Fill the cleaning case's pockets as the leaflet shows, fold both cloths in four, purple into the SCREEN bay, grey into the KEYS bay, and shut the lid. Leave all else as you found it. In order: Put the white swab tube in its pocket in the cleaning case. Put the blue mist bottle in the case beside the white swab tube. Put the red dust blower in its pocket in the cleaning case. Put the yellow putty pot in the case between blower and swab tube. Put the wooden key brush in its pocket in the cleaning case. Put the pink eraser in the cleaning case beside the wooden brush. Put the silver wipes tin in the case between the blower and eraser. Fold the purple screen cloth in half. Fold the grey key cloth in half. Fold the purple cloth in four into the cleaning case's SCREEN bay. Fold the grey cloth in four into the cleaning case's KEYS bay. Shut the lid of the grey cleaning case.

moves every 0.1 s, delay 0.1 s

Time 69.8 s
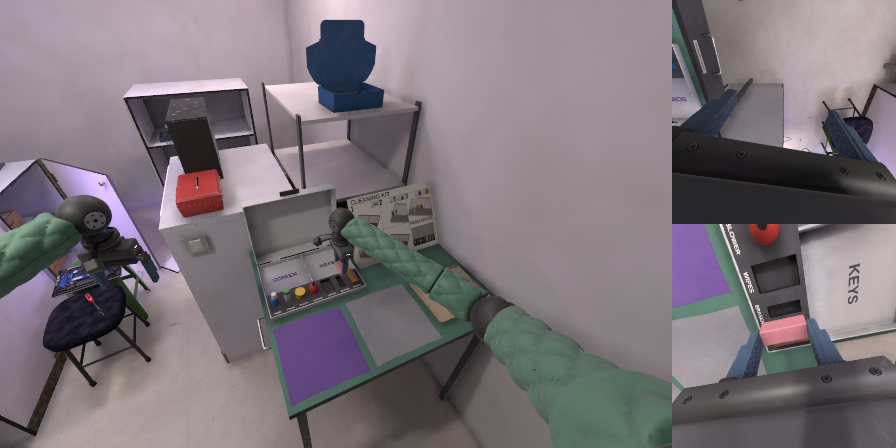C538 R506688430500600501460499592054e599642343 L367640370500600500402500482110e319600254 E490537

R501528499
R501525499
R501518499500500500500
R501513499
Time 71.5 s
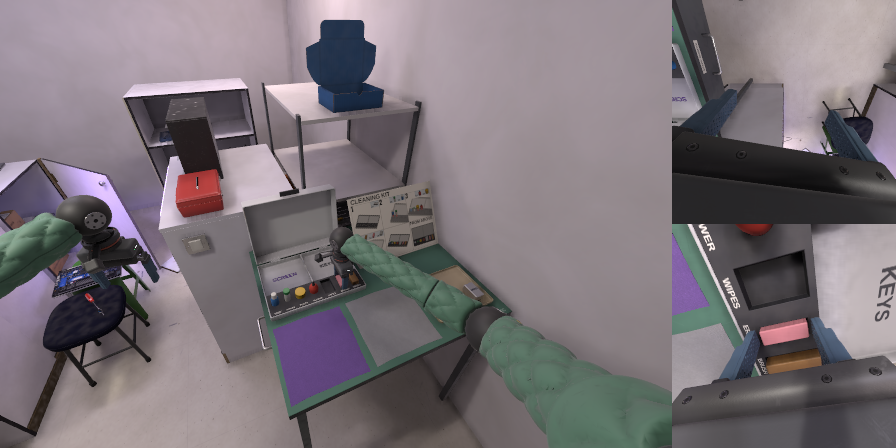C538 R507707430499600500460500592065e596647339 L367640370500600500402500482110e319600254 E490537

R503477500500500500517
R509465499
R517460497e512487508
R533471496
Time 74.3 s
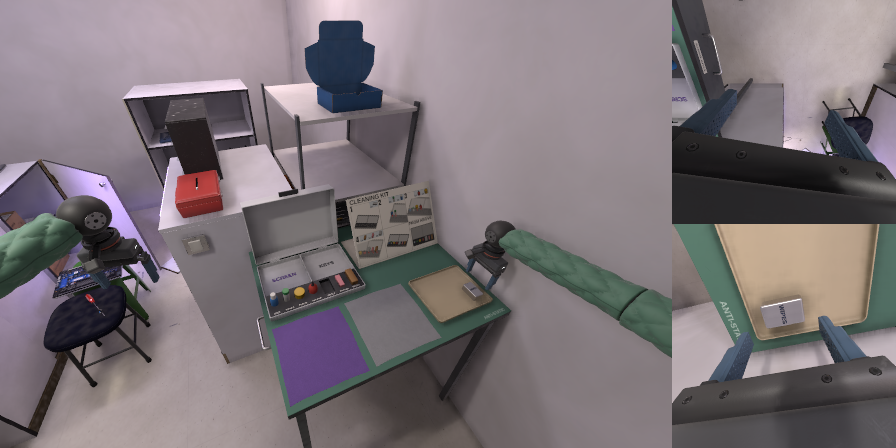C538 R633693421499600500459500591082e670613302 L366640371500600500402500482110e318601254 E490537

hold
hold
R499497498
R498497498
R498498498
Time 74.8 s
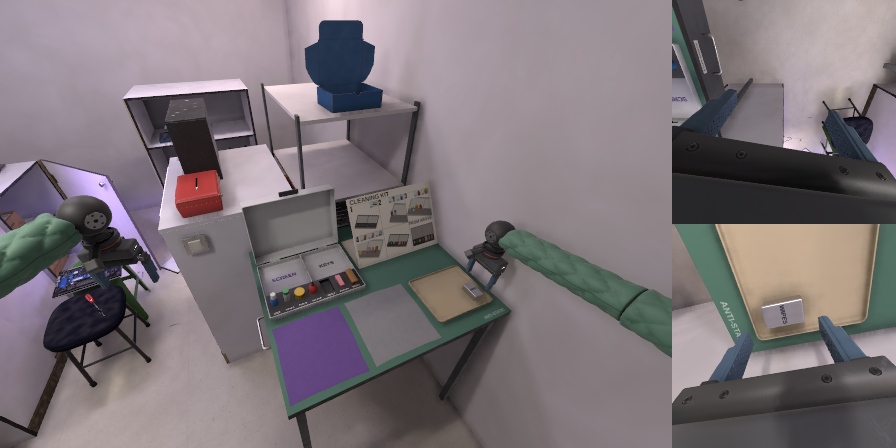C538 R633693421499600500459500591082e671613302 L366640371500600500402500482110e318600254 E490537

hold
hold
R500507499500501500500
R500517498500502500500
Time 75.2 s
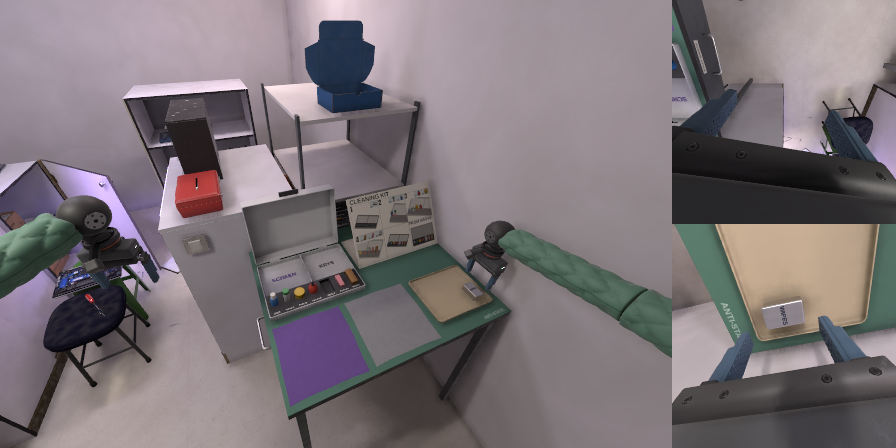C538 R633693421499600500459500591082e671613302 L366640371500600500402500482110e318601254 E490537

R500525498
R501527499500501499500
R500525499
R500519498
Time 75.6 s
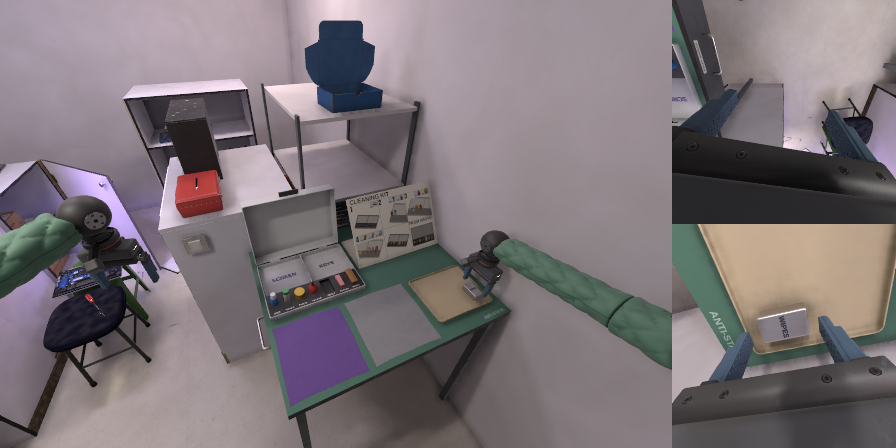C538 R633705421500600499461500592082e668618302 L366640371500600500402500482110e318601254 E490537

R500508499
R499501499
hold
R499498499500500500479
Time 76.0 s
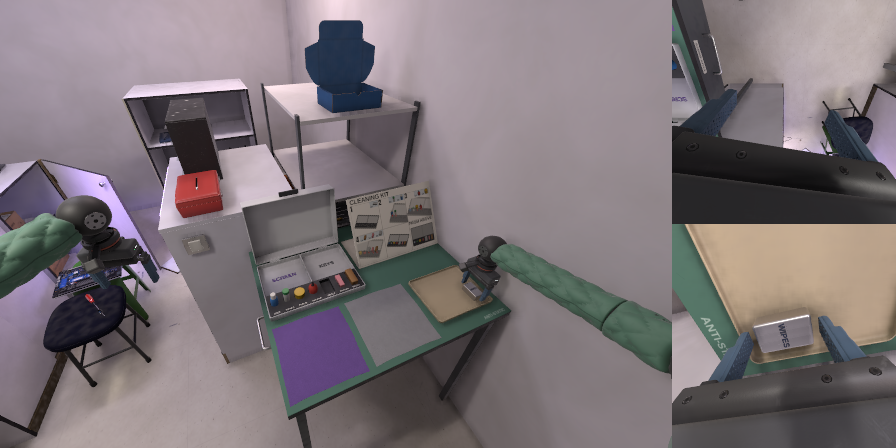C538 R633709421500600500461500592082e666621302 L366640371500600500402500482110e318600254 E490537

R500498499
hold
hold
R500496499
R500488499501500500494
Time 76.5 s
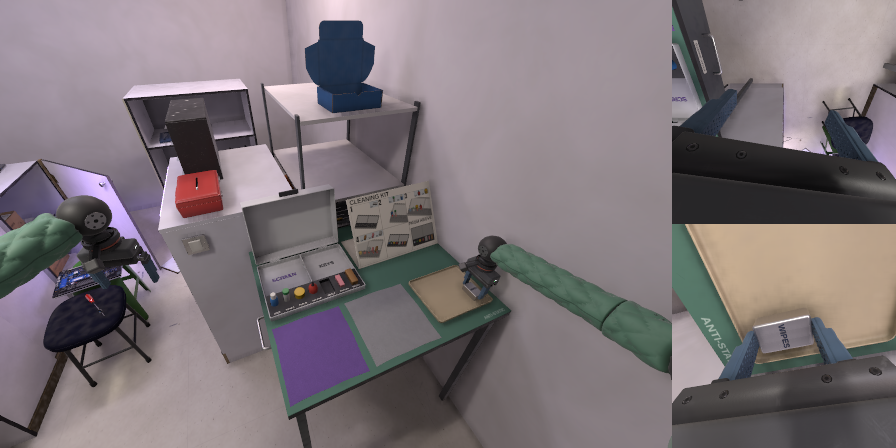C538 R633709421500600499461501592066e666621302 L366640371500600500402500482110e318600254 E490537

R499477499
R499464498
R495456498
R481457500e500490510
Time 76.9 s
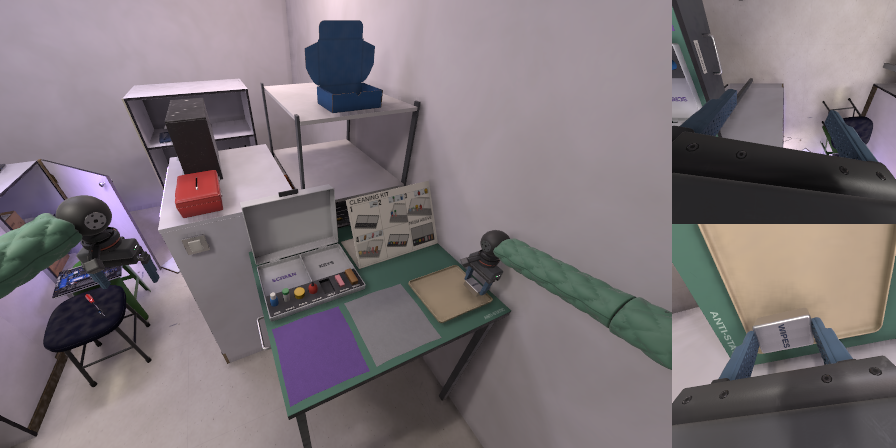C538 R633700421500600500461500592065e669617301 L366640371500600500402500482110e318600254 E490537

R466467501
R455481501
R449493501
R447499501
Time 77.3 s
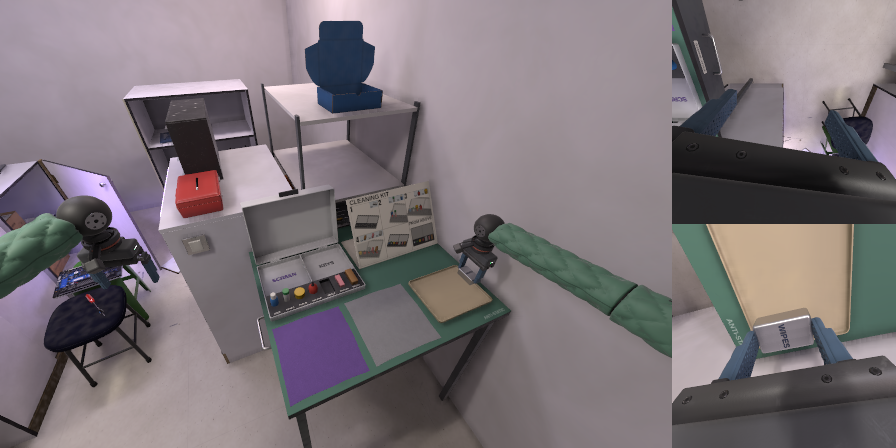C537 R620686422500600500461500592065e668615305 L366640371500600500402500482110e318601255 E490537

R446499501
R446499501
R446498501e471519524
R448498501e471517524
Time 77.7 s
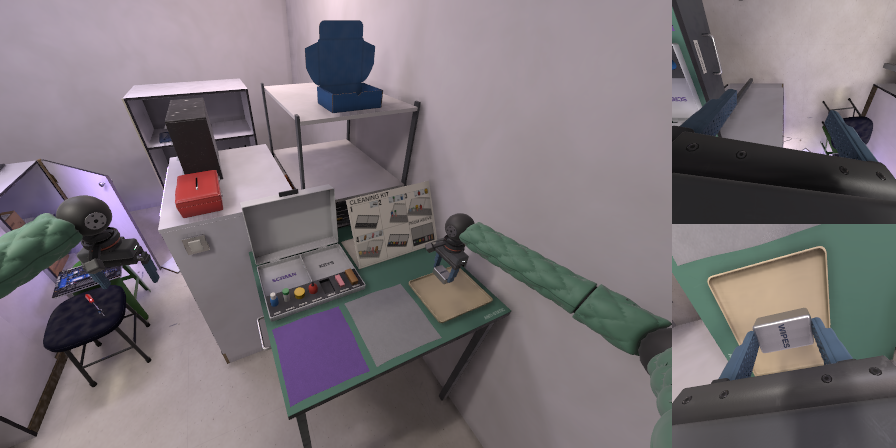C538 R597687422500600500461500592065e659623311 L366640371500600500402500482110e318600254 E490537

R447499501e467519524
R448499501e466518523
R448499501
R447499501
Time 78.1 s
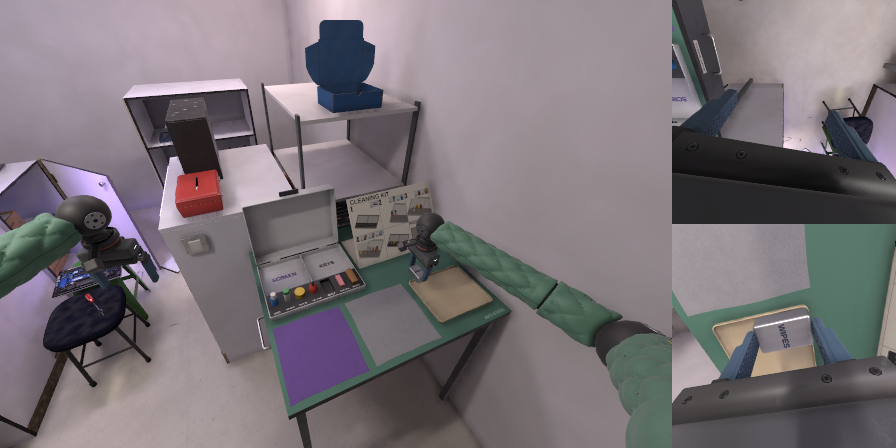C538 R574686423500600500461500592065e648630319 L366640371500600500402500482110e318600254 E490537

R447499501
R449499501
R448500501e459512523
R449499501500499500500e459509523
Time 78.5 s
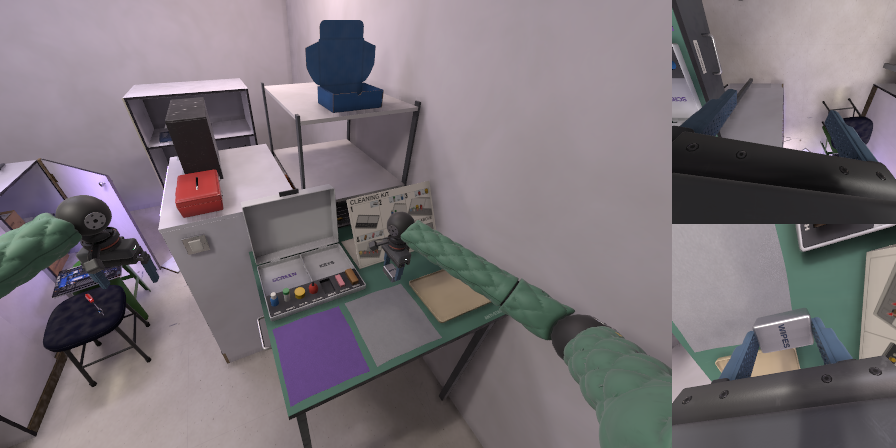C538 R553686424500600500461500592065e633637327 L367640371500600500402500482110e318600254 E490537

R448498502e457509523
R448500501e456509521
R449499501
R448499501
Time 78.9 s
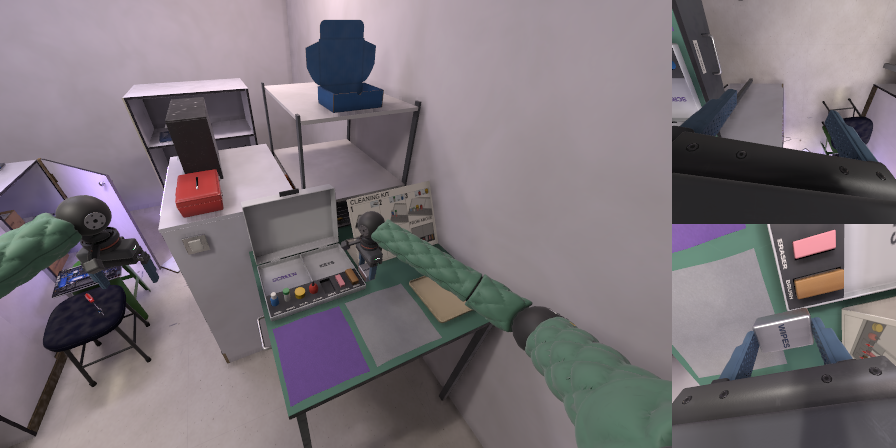C538 R527687425500600500460500592065e618640336 L367640370500600500402500482110e319600254 E490537

R448498502
R452499501
R455499500e458500516
R466498501
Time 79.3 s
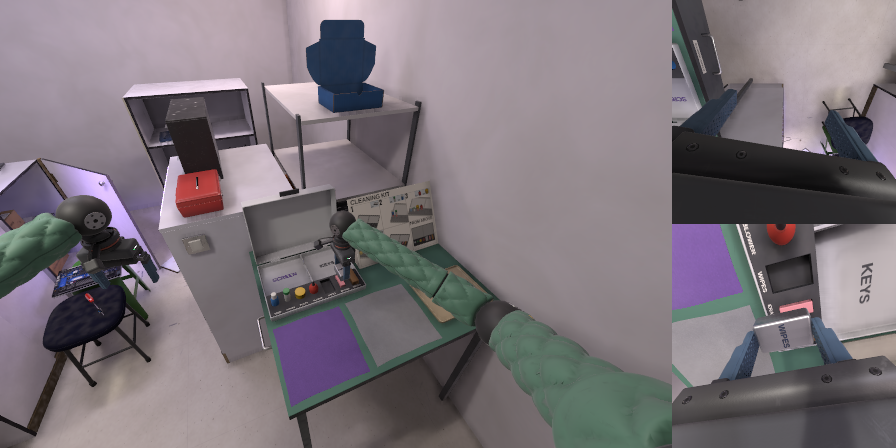C538 R505687425500600500460500592065e600643341 L367640370500600500402500482110e319600254 E490537

R477498500
R491499499
hold
hold
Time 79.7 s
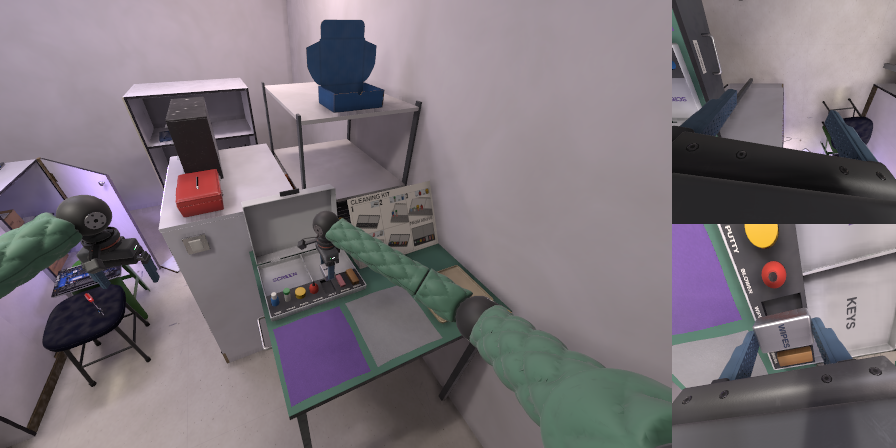C538 R494687426500600500460500592065e592643344 L367640370500600500402500482110e320600254 E490537

R501498499
hold
hold
R502499500
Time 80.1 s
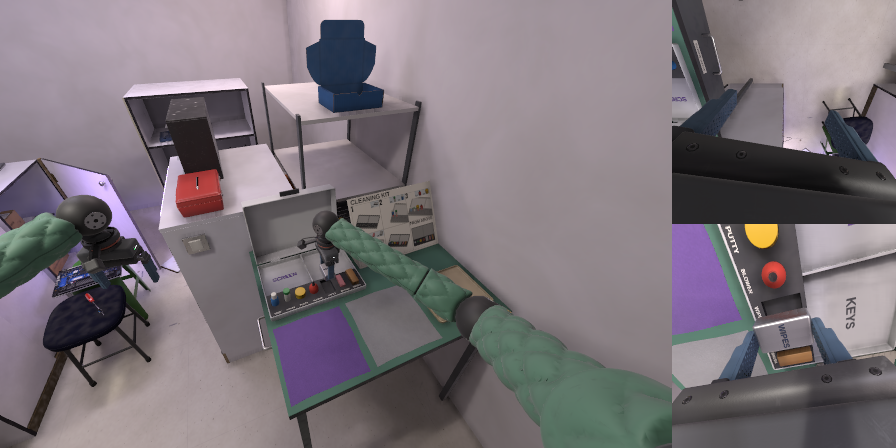C538 R493687426500600500460500592065e591643345 L367640370500600500402500482110e319600254 E490537

R503499500
hold
hold
hold
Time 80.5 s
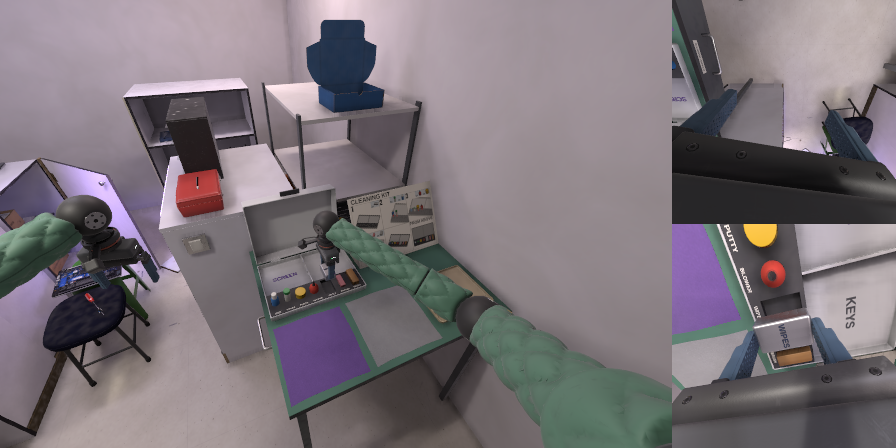C538 R494687426500600500460500592065e592643344 L367640370500600500402500482110e319600254 E490537

hold
R501506498
R501515497
R501524497
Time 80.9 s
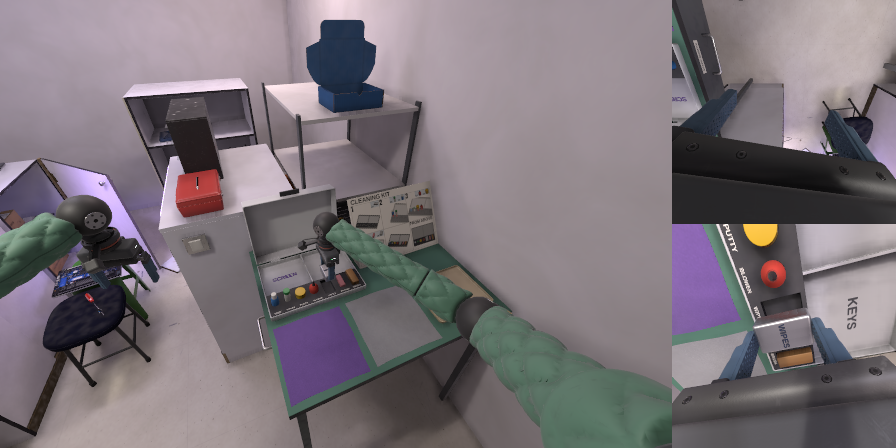C538 R494690426500600500460500592065e591644344 L367640370500600500402500482110e319600254 E490537

R501528498
R501526498
R501518499
R501513499e492500502
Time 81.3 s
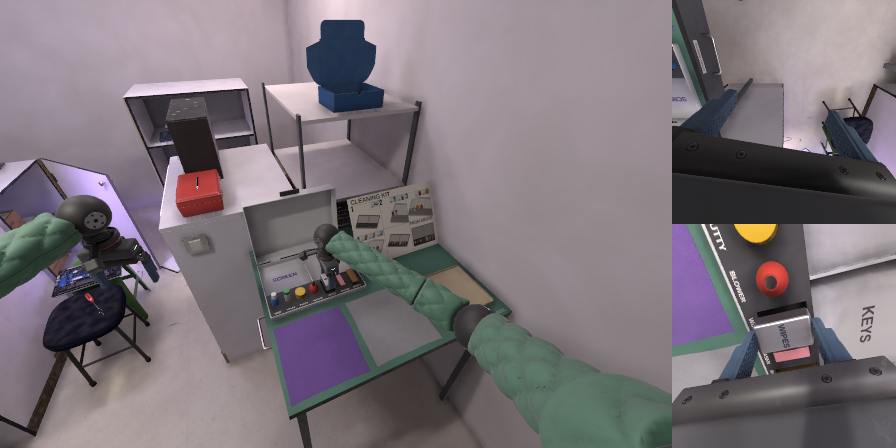C538 R494701425500600500460500592065e590647341 L367640370500600500402500482110e319600254 E490537

R501511499
R502510499
R501508499
R501504499
